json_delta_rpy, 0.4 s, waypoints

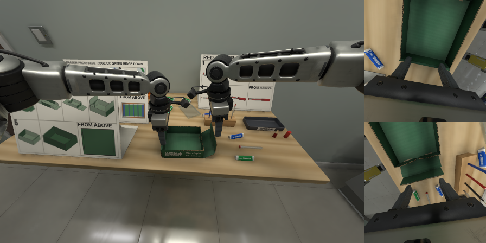R 466 -130 105, 0 -13 -99, 100 -6 1, 69. L 465 72 61, 0 -1 -100, -100 2 0, 70. Base. Head 0 40. Camera 123 0 413, 77 0 -64, 0 -100 0

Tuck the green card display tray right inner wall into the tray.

{"right": {"position": {"x": 1.9, "y": -7.7, "z": -2.2}, "rotation": {"roll": -3.1, "pitch": 0.0, "yaw": -0.1}}, "left": {"position": {"x": 0.0, "y": 1.0, "z": -12.0}, "rotation": {"roll": 0.2, "pitch": 0.0, "yaw": 0.1}}, "base": {"forward": 0.1, "left": 0.0, "turn_left": 0.0}}
